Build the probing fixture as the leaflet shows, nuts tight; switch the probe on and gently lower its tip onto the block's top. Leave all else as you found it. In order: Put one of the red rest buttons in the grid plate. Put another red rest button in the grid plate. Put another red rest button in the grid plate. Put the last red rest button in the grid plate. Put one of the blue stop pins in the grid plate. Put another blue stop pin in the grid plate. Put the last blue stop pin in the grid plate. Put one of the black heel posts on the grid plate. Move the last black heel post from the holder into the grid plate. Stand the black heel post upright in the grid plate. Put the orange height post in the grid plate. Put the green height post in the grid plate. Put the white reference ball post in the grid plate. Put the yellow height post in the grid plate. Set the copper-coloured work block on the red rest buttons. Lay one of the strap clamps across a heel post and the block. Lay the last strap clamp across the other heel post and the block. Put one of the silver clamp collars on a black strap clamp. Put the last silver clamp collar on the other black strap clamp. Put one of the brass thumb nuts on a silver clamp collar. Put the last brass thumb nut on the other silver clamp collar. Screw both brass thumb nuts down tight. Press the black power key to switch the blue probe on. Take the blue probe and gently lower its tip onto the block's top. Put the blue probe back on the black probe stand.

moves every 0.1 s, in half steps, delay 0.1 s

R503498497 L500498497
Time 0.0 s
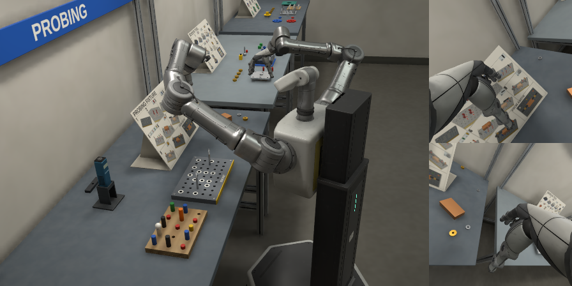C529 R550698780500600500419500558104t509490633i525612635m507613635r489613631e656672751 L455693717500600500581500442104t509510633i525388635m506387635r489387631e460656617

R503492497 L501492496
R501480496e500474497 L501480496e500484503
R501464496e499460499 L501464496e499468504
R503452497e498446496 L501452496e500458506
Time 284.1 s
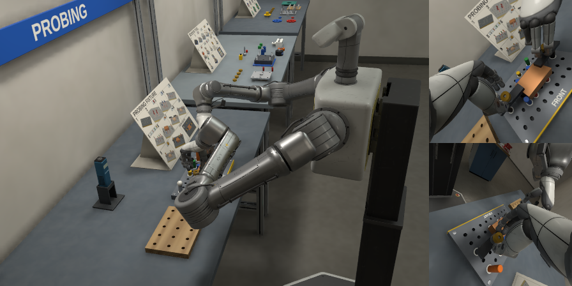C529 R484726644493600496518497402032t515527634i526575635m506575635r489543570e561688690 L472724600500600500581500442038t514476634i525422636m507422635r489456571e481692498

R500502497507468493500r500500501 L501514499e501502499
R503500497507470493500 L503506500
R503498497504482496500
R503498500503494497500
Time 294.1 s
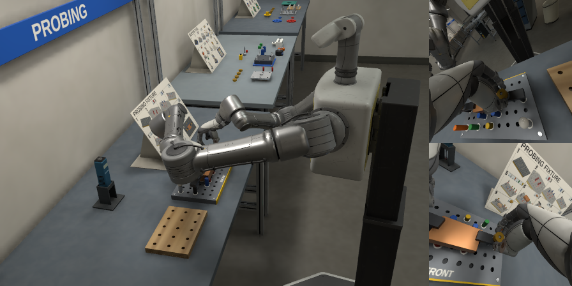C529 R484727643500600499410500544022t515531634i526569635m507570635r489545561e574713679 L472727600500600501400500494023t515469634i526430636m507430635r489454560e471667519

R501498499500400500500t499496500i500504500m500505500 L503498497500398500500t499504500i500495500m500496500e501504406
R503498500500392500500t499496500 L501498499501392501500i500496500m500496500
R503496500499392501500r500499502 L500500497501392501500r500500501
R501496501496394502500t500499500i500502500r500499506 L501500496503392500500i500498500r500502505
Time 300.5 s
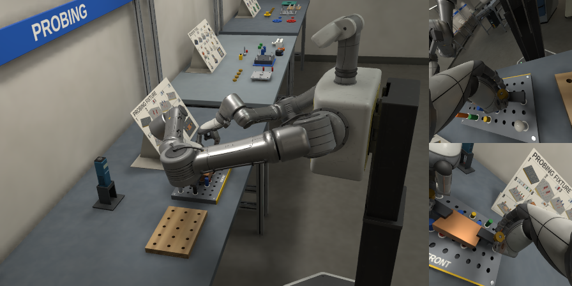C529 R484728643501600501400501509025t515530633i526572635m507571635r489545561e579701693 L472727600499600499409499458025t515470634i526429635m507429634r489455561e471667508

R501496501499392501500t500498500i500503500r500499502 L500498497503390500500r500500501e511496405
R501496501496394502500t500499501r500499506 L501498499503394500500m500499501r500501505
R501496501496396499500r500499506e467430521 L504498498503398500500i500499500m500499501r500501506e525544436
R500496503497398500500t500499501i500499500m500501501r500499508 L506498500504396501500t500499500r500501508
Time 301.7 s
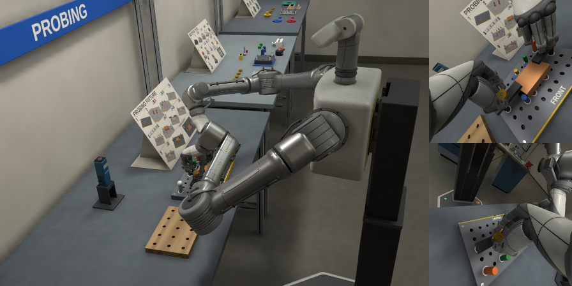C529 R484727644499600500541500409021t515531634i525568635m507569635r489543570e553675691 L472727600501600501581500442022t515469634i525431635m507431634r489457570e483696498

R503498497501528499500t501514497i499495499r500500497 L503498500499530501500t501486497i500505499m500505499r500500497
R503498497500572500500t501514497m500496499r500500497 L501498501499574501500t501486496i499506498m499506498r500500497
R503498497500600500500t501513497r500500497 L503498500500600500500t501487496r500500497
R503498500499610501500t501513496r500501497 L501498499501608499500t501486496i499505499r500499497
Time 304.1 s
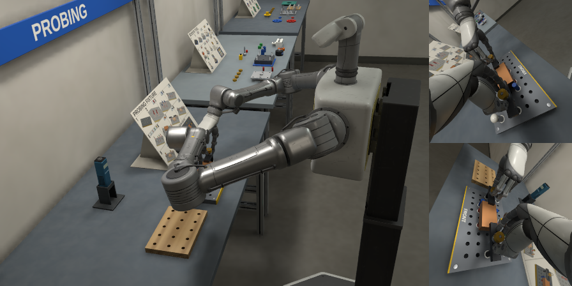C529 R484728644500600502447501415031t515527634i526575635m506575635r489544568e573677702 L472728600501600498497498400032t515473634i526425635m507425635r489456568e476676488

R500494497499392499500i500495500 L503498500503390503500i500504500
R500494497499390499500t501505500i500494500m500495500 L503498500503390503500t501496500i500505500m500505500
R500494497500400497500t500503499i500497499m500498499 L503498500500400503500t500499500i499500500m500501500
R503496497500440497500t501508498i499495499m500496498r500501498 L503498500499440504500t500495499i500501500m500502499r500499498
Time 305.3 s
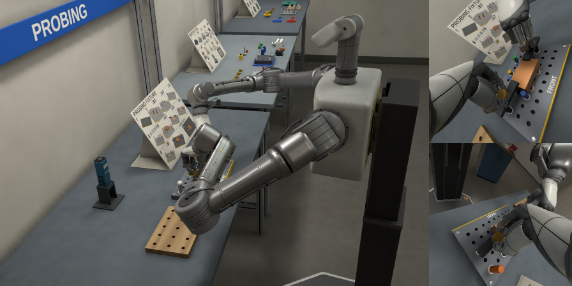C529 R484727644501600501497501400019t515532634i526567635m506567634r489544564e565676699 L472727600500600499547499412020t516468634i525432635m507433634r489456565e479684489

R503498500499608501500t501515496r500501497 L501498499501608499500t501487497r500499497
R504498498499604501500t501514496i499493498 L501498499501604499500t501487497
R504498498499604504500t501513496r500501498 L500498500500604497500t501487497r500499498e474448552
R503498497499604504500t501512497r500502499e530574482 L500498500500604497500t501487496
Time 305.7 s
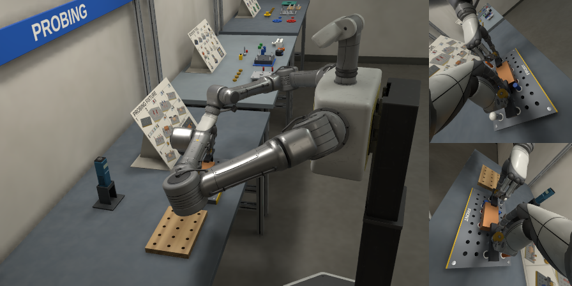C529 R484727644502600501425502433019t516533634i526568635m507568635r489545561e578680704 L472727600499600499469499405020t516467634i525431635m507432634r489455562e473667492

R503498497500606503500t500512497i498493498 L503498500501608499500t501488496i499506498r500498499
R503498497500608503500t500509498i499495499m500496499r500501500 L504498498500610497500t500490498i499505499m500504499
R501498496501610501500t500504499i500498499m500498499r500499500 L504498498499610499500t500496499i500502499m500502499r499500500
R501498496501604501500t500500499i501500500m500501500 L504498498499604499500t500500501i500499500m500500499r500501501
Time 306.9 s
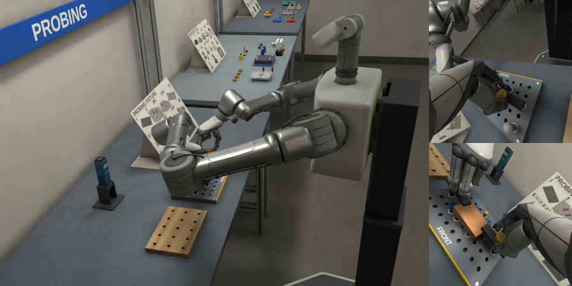C529 R484728643501600501406501467032t515526634i526575635m507575635r489545564e580685702 L472727600499600498435498424030t515472633i525426635m507427635r489454561e471665497

R499496501497398500500r500499505 L504500498503400500500i500499501r500502507e524544438
R500496503497398500500t500502500r500499504 L504498498504398501500r500501507
R500494500497396500500t501505500i500497500m500497500 L504498498504394501500t501497500i500503500m500504500e534592477
R500492497497392500500i500496500m500496500 L504498498503392503500t501495500i500506500m500505500
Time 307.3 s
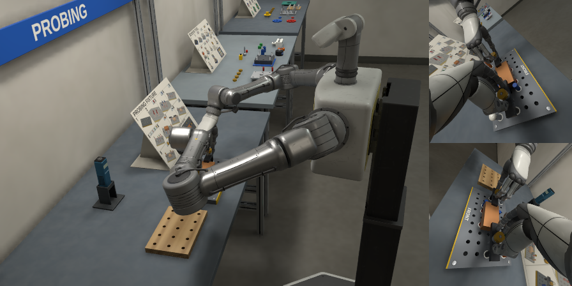C529 R484728644500600502456501410032t515527634i526575635m507576635r489544571e570672703 L472727600501600498507498400032t515474634i525425636m507425636r489457570e477678487

R500494497499390499500t501505500i500496500m500496500 L501498501502390504500t501495500i500506500m500506500
R500496497500390497500t501504500i500495500m500496500 L501498501502390504500t501496500i500504500
R501496496500418497500t500499500i499500500m500501500 L503498500502418504500i500502499m500502499
R501494496500464497500t500504499i499499500m500499500r500500499 L503498500500464503500t501492498i500504498m500503498r500500499
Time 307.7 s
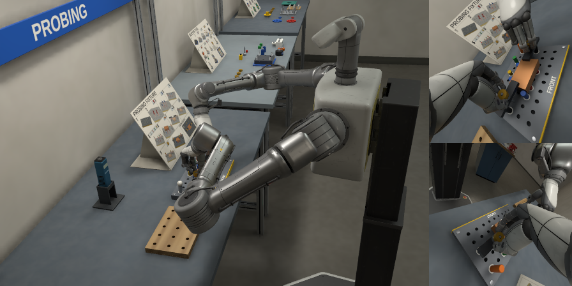C529 R484728644499600500533500406023t515531634i526570635m507571635r489543571e553671693 L472727600501600500576500435022t515470634i525431636m507431636r489456571e482694497

Rt501510497i499497499m500497499r500500497 Lt501487496i499506498m500505497r500500497
Rt501514496i500494498m500494498 Lt501486496m500505498
R504498498500528500500t501514496r500500497 L503498500499528501500t501486496i499507498m500505498r500500497
R504498498500572500500t501514496i500495498m500496498r500500497 L503498500499574501500t501487496r500500497
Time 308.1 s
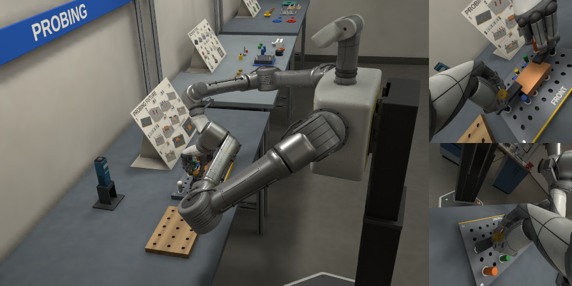C529 R483727644500600500539500408020t515532634i525568635m507568634r489543569e554671693 L472727600500600500580500439020t515468634i525432635m507433634r489456568e482694496

R504498498500600500500t501514496i499495499m500496499r500500497 L503498500500602500500t501487497r500500497
R504498498500610500500t501514496r500500497 L503498500501608499500t501487497r500500497
R504498498499610501500t501514496r500501497 L501498499501608499500t501487497i499506499r500499497
R504498498499606504500t501514497r500501497 L500498497501606499500t501487497r500499497
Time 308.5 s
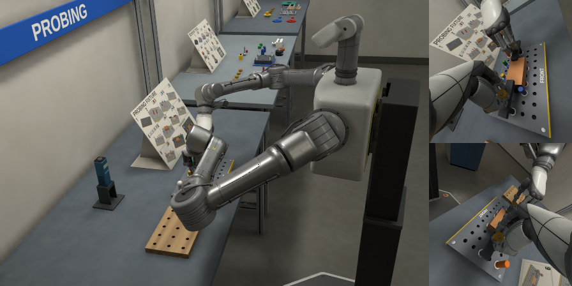C529 R484727644501600501466502406020t516532634i525569635m507568634r489544565e571673703 L472728600499600498517499402019t516468634i526433635m507433634r489456565e476676488

R504498498499604504500t501513497r500501497 L500498497500602497500t501487496r500499497
R504498496497604503500t501513496 L500498497500602497500t501488497
R504498496499606501500t501512496i499493498r500501498 L501498499500606497500t500490497r500499498
R501498496500606503500t501512496 L503498500500608497500t500491498
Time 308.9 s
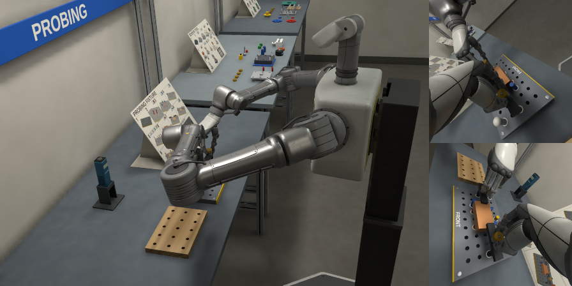C529 R484727644501600500409501459019t516533634i526569635m507569635r489545562e579683703 L472727600498600499442498418019t516467634i526432636m507432634r489455561e471665498

R501498496502608504500t500507498i499496499m500497499 L503498500500610497500t500495499i499504499m500503499r500499500
R501498496501610501500t500501500i499500500m499500500r500499501 L501496499499610499500t500499500i500501500m500501500r500501501
R501498496501590501500t500500501i500501500m500501500 L501498499499590499500t500499500i500499500m500499500r500501501
R501498496503546500500t500499500i500501500m500501500 L501498499497546497500t500500499i500499500m500499500
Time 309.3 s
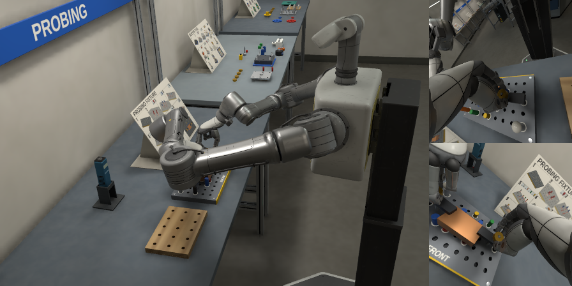C529 R484727644500600499407500536021t515532634i525570635m506569635r489545561e572698691 L472727600499600501401500485021t515468634i526431636m507432635r489455561e470666519

R501498496503492500500i500501500m501502500 L503498497497492500500i500499500m500499500
R501498496503438500500t500500499i500502500m500502500 L503498497499438501500t500501500i500499500m500499500e497498446
R504498498501404499500t500497499i500505500m500504500 L503498497499404501500t499504500i500495500m500495500
R503496500500392500500t499496500i500503500 L503498497500390500500t499505500i500494499m500494500r500501504
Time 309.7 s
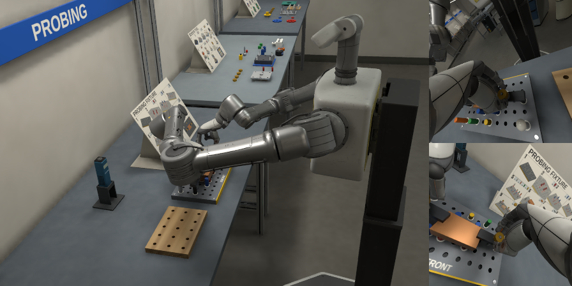C529 R484728643501600501402501518024t515531634i525571635m507571635r489544562e577692697 L472727600499600500406499466024t515470634i526429636m507430635r489455561e470665510

R501496501499392501500t500497500m500502500 L500498497503390500500r500501506
R501496501496396502500t500498500m500501500r500499504 L500498497503396500500i500498500r500501506
R500496503497398500500t500499500i500501500r500499506 L503500497503400500500r500500506e518520433
R499496504497400500500r500499506 L506500500504400501500r500500504e527558446
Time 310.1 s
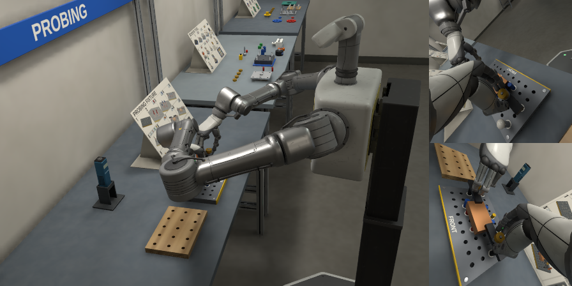C529 R484728644501600502419501441031t515527634i525574635m507574635r489544564e577675705 L472727600500600498459498409034t515474634i526424635m507425635r489457567e473667492

R499494501497398500500t500501500i500499500m500499500r500500506 L506498500504396501500t500499501i500502500m500501501r500500503
R500494497497394500500t501504500i500496500m500496500 L504496498503392503500t501496501i500505500m500504501
R501494496497390497500 L503498500503392503500i500506500
R501494496499390499500i500496500m500496500 L501498501503390503500t501495500i500506500m500506500
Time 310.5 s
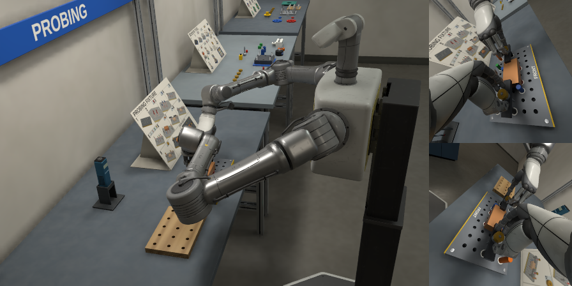C529 R484728644499600501485501401027t515529634i525572635m507572635r489543571e563669700 L472727600501600499537498407029t515472635i526427636m507427636r489457571e479684489

R500496497499400499500t500503500i500496500m500496500 L503498500502400504500t500498499i499502499m500502499
R501496499500440497500t500499500i500501500m500501500 L504496501500440503500t501493498i499503499m500504499r500500499
R503496497t500504499i500499499m500499499r500500499 Lt501488497i499505498m499505498r500500497
Rt501510498i500496499m500497499r500500497 L503498500t501485496i499507498m499506498
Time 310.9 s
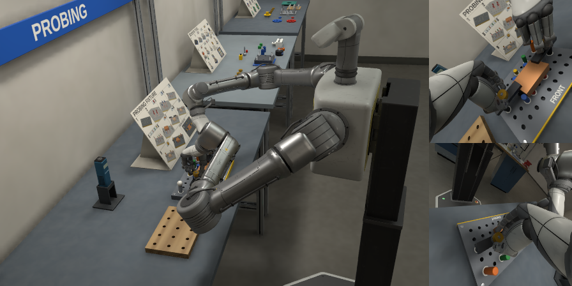C529 R484727644499600499541500409024t515530634i525570635m507570635r489543571e552668692 L472727600501600501581500442022t515470634i525431635m507431635r489457571e482694498

Rt501514496i499493498m500493498 Lt501485496r500500497
Rt501513497i499495499r500500497 Lt501486496r500500497
R503498497500510500500t501513497i499495499r500500497 L500498500500510500500t501486496r500500497
R503498497500550500500t501513497r500500497 L501498501500550500500t501486496r500500497
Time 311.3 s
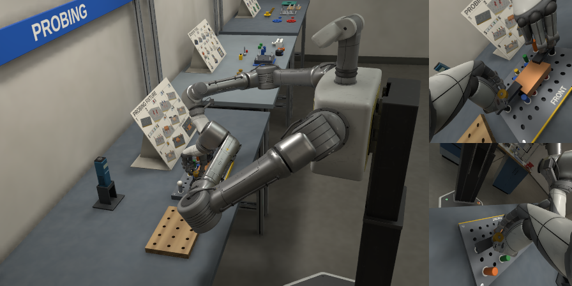C529 R484727644500600500540500408019t515532634i525567634m507567634r489543568e552668692 L472727600500600500581500441020t516468634i525432635m506433634r489456567e482694497

R503498500500590500500t501513497r500500497 L503498500500590500500t501486497r500499497
R503498500500606500500t501514496r500501497e579500553 L503498500500606500500t501486496r500499497
R503500500499608501500t501513497r500501497 L501498499501608499500t501486497r500499497
R504500501500606503500t501513497r500501497 L501498499501606499500t500486496
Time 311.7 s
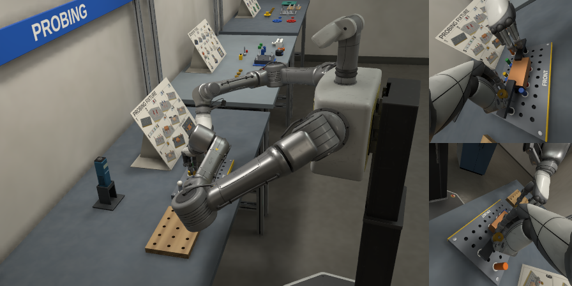C529 R484727644501600501476502403019t516532634i525567635m507567634r489544564e568668703 L472727600499600498528498404020t516468634i525432635m506433634r489456563e477678488

R504500498499602504500t501513497r500501498e565544518 L501498499501602499500t500487496r500499498
R504500498497600503500t501512496r500501498e552578499 L499498499503600497500t500487496
R504498498497602503500t501512496r500501499 L500498500500602497500t500488496i499508498r499498499e482478565
R503500497500608503500t500511496r500501499 L503496500500606497500t500488497m501504499
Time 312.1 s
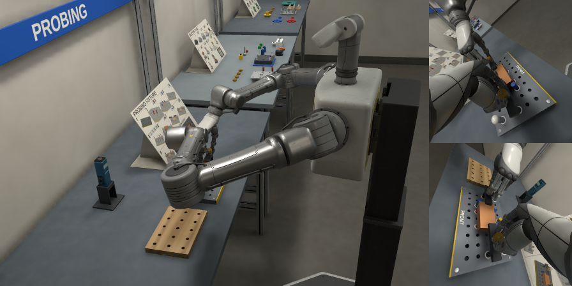C529 R484727644502600500415501447019t516533634i525568635m507569635r489545561e579680704 L472727600499600499453499412019t516466634i525430635m506433634r489454561e472665496

R503500497500608503500t500509497 L504496498500608497500t499491497i499508498m501503499r500499500
R503498497501610501500t500504499i500498499m500498499 L504498498499612499500t500496499i500503499m500501499r500501500
R501498499501608501500t500501500i500501500m500501500r500499500 L503496500499608499500t500499500i500499500m499500500r501501500
R501498499504574501500t500500501 L504496498497572497500t500499500i500499500
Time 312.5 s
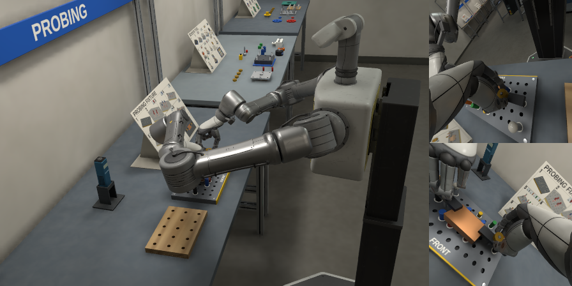C529 R484727643500600498403501526020t516532633i526568635m507570635r489546560e574697693 L472727600499600501403500474020t516468634i526430635m506432634r489454560e470666517

R503498497t500499500i500502500m500501500 Lt500501500i500499500m500499500
R503498497503470500500m500501500 L504498498499470501500i500498500e498496482
R501498499501420499500t500498499i500503500m500502500 L501500499499420501500t500501500i500497500m500497500
R503498500500396500500t499497500i500504500m500504500 L503498497499396501500t500503500i500497500m500496500
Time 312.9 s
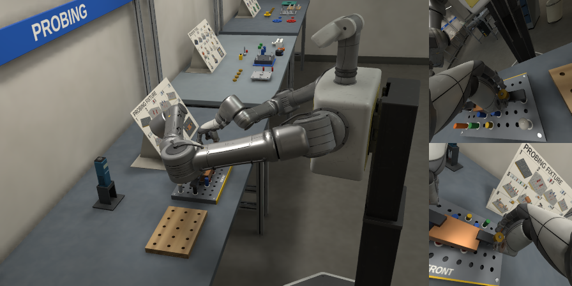C529 R484728643500600500404500529023t515531634i526570635m507571635r489545560e575694695 L472727600500600500403500477024t515469634i526428635m506431634r490454560e470665513

R503496500499390501500 L501498496500390500500t500503499m500497500e505496402
R501496501499394501500i500502500r500499503 L501498496503394500500
R501496501497398500500t500498500i500501500r500499506 L501500496504398501500t500501500i500499500m501498500r500502505
R500496503497400500500i500501500r500499508 L503500497503400500500t500501501r500503507e522542437
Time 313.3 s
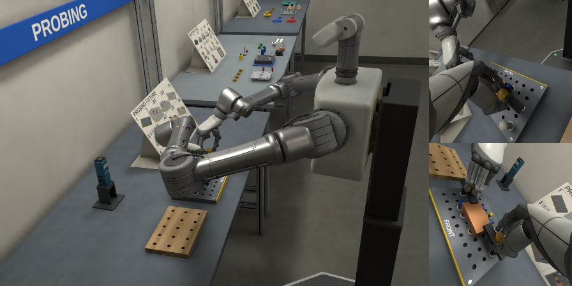C529 R484728643501600502413502451030t515528634i526574635m507574635r489545562e578677705 L472727600499600498449498414029t515472633i526426635m506428635r490454560e472664494

R500496503497398500500r500499506 L504498498503398500500t500501501m501498501r500503507e532580453
R499494501497396500500t501504500i500498500m500497500r500499506e435474476 L504498498504394501500t500499501i500503500m500503501r500500507
R500492497496392499500i500497500m500496500 L503498500504392504500t501496500i500504500
R501496496497390497500r500500502 L504498501503390503500t501495500i500504500m500505500
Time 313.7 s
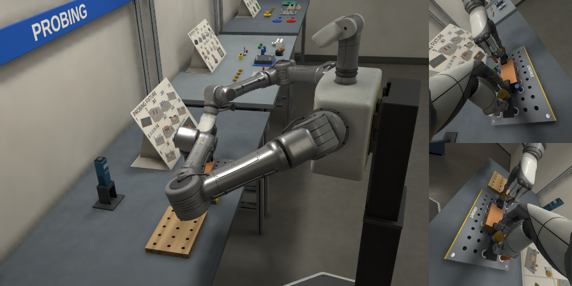C529 R484728644499600501473501404029t515528634i526574635m507573635r489543570e566669701 L472727600501600498524498403029t515473634i526427635m507427636r490457570e478681488

R500496497499390499500t500503500i500497500m500496500 L501498501503390503500t501495500i500504500m500504500
R501496499500416497500t500500501i500497500 L503498500502416504500t500497499i500501500m500502499
R503494497501458499500t500498500i500497500 L503498500500458503500t501492498i499503499m500503498r500500498
Rt500503499i500501500 L504498501499488501500t501486496i499504498m500505497r500500497
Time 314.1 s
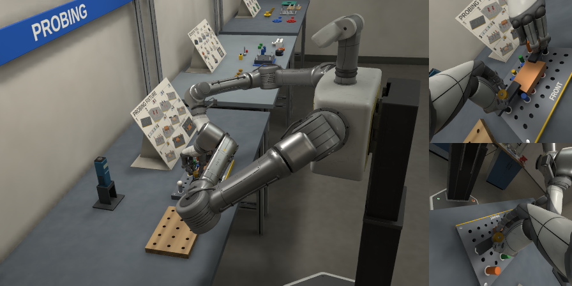C529 R484727644499600499540500408023t515530634i526570635m507569635r489543571e552669692 L472727600501600501580500440023t515470634i526431635m507431635r490456571e482694497

Rt501509498i499499500m499498499r500501497 Lt501486496i499505498m500505498
R501500499501524499500t501508498r500500497 L501498501499524501500t501487497m500505499r500500497
R501500499500568500500t500507499r500500497e550502537 L501498501499570501500t501487497r500500497
R504498498500600500500t500507498i500498499m500497499r500500497 L503496500500600500500t501487497r500500497
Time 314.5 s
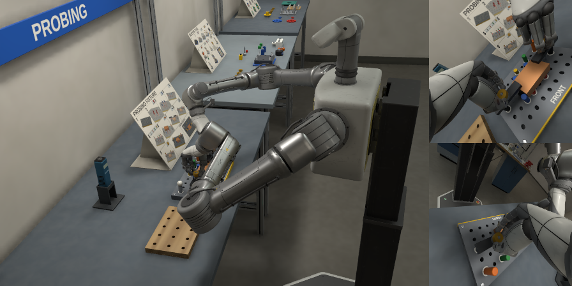C529 R483727643500600501528501404021t515531634i525569635m506568634r489544569e557669696 L472728600500600499572500431020t516468634i525431634m506433634r490456568e481690493

R506498500499610501500t501509498r500500497 L503496500501608499500t501487496i500505499r500500497
R504498501499608501500t501510498i500497499m500497499r500500497 L501496499501608499500t500488496r500500497
R506498500497602503500t501511497i499497499m500496499r500501497 L500496500501604499500t500488497m500505498r500499497
R506498497497600503500t501512497i499495499m500494498r500501497e560554511 L503498500503600497500t500489497i499507498r499499497
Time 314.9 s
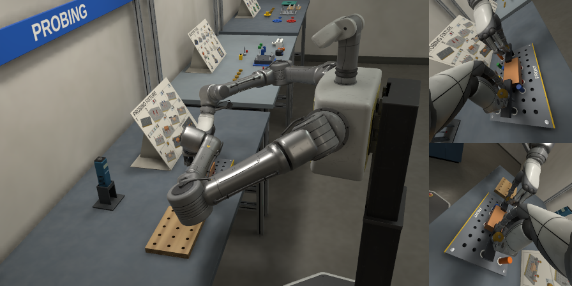C529 R483727644502600502450502413020t516532634i526569635m506568635r489544565e573669705 L472728600499600498500498400019t516467633i526431635m506433635r490456564e475671488

R506498497497604503500t501512497r500501497 L500496500503600497500t500489497i499506499
R503498497499606504500t501513497m500493498r500501497 L503496500500604497500t500489497i499507498r500499498
R503498497502608504500t501512497i499495499 L507494498500608497500t500489497i499508498m501502499r500498499
R503498497502610504500t500508498i499497499m500495498 L508496497499610499500t500493498i499506498m501501499r500499500
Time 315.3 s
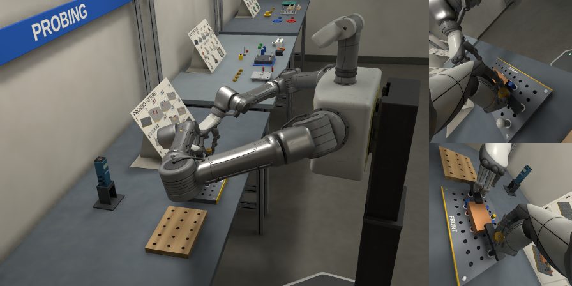C529 R484727644501600500404501473019t516533634i526569635m507567635r489545561e579686702 L471728600499600500430499428018t516466633i526430635m506435634r489455561e471665503

R503498494501610501500t500502500i500499500m500501500r500500501 L506496497499610499500t500498500i500501500m500501500r500501501
R501498496501598501500t500500499i500501500m500501500r500499502 L506496497496598499500t500500499i500499500m499500500
R503496494501556501500m500502500 L503498497497556500500t500500499i500498501
R501498496503518500500t500500499i500501500 L501498496497518500500t500500499i500497500m500499499
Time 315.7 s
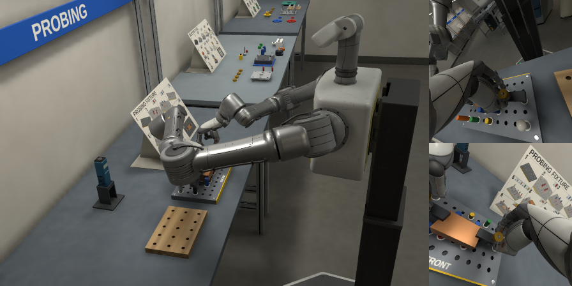C529 R484727644500600498410500544022t515531634i526569635m507569635r489545562e572699690 L472727601500600501400500494021t515469634i526429635m505434634r489455561e470665520

Rt500499500i500501500m500502500 Lm501499500
Rt499496500i500504500m500504500 Lt500502500i500496500m501496500
Ri500503500m500504500 Lt500503500m500496500
Rr500500502 Li500498500m500496500
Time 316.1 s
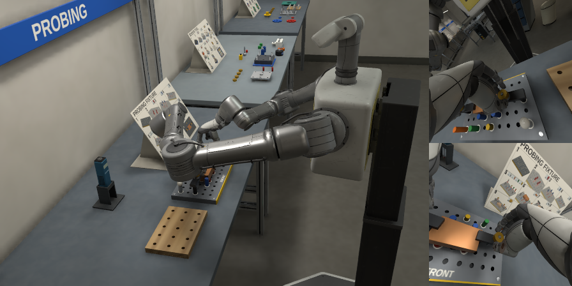C529 R484727644500600499412500547027t515529634i526572635m507572635r489544563e571699690 L472727600501600500400501497026t515470633i526426635m506431634r489455562e470665521

Ri500501500m500502500r500499505 Lm500496500r500501503
Ri500501500r500499506 L504498498499498501500t500501501m501497501r500501506
R503498500500468500500t500499500i500502500r500499505 L504498498499468501500t500501501m501497501r500501506
R503498500500424500500r500500504 L501498499501426501500t500501501r500500506e497502432
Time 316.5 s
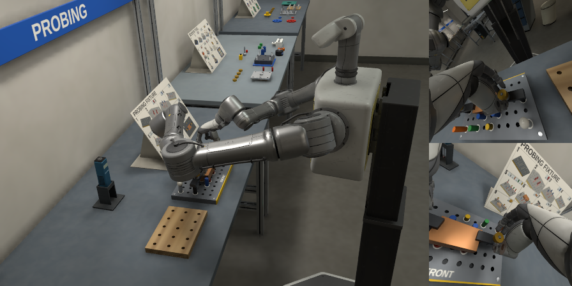C529 R484728643500600500410500544031t515527633i526574635m507575635r489543568e572697692 L472727600500600499400500493031t515473634i526425635m506426635r489456566e470665519

R503496497500400500500t500499501 L500498497501402501500r500500504
R503496497499394501500 L501498496503394500500r500500503
R503496500499396501500 L501500496503394500500
R501496501497398500500 L500500497503396500500
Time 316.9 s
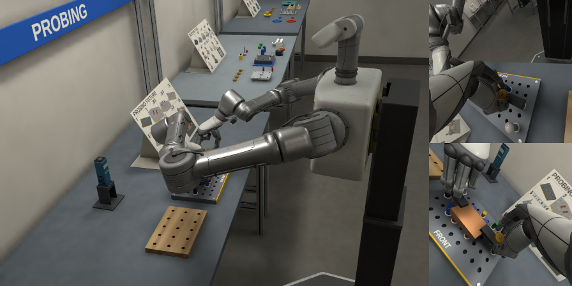C529 R484728643501600501404501472033t515526634i526575635m507575635r489543571e579683703 L472727600499600498430498428033t515473634i526425635m507425635r489456571e471665498

R500498503497402500500 L503498500504402501500e518518433
R500496503497404500500 L506498500504404501500e526558451
R500494500497402500500t501504500i500498500m500497500 L504498498504402501500t501496500i500503500m500503500
R500494497496398499500t501506500i500494500m500494500 L504498498504398501500t501494500i500506500m500506500
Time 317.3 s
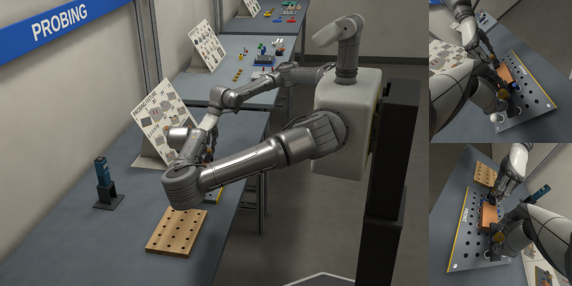C529 R484728644500600502448502414032t515526634i526575635m507575635r489543571e571669704 L472727600500600498498498400033t515473634i526425635m507425635r489456571e476674487

R501494496496414499500i500491500m500491500 L503496500503414503500i500509500m500509500
R501494496499456499500t501505500i500496500m500495500 L501498501503456503500t501495500i500505500m500505500
Rt500499500i500496500m500495500 Lt500500499i500505500m500505500
Rt501507498i499498499m500497499 Lt501485496i499505499m500504498r500500499
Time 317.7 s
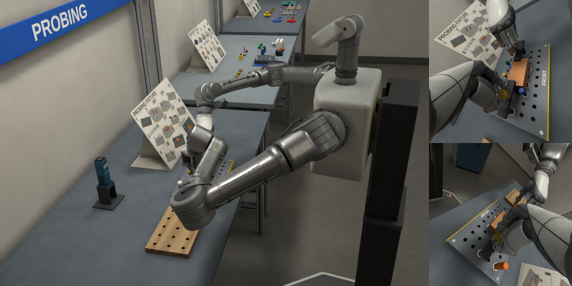C529 R484727644499600500494500400022t515530635i526569635m507568636r489543571e563668700 L472727600500600500545500411022t515470635i526432636m507433635r489456571e479684488

Rt502523492i498490497m499490495r500500498 Lt503470489i498512496m499511495r500500497
Rt504537485i497484494m499484492r500500497 Lt505461483i497517493m499516492
R501498499500512500500t505539483i497483494m499483491r500500497 L503498500500512500500t504464484i497516493m499514492r500500497
R501498499500536500500t504538483i498483494m499483492r500500497 L503498500500536500500t504465485i497516494m500515493r500500497
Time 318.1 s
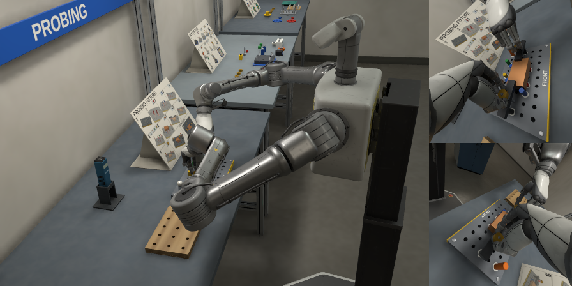C529 R484727644500600500493500400018t516532634i525566635m507567635r489544569e564669700 L472727600500600500544500410017t516467634i526433635m506434635r489456568e479683488

R501498499500556500500t504538484r500500497 L503498500500556500500t504466486m500514494r500500497
R503498500499564501500t504536484i497484494m499484492r500500497 L501498501500564500500t503467487r500500497
R504498498499564501500t503533487i496486495m500486494r500501497 L504498501500564500500t503469488i498517494m499512495r500499497
R504498498499564501500t503530489i496488496m500489495r500501497 L507496501500564500500t503472489i498516494m499508496r500499497
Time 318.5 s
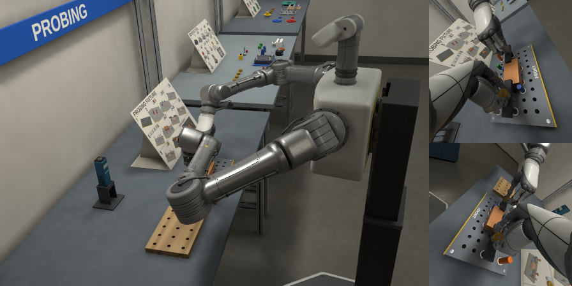C529 R484727644501600500454501411017t516533634i527566635m506566634r489544565e572669705 L471727600499600500504500400016t516466634i525431635m507437634r489456565e475672487

R501498499500564503500t502527490i497489496r500501497 L508498500499564499500t502474491i498515495m500507497r500499497e483462528
R501498499500564503500t502525491i498490496m500489495r500501497 L506498500500564497500t502475491m501506497
R501498499499552501500t502524492i498490497 L507498501500552497500t501477492r500499498
R501498499499528501500t501523492i498491497m500489495r500501498 L508496500499528499500t501477492m501505498
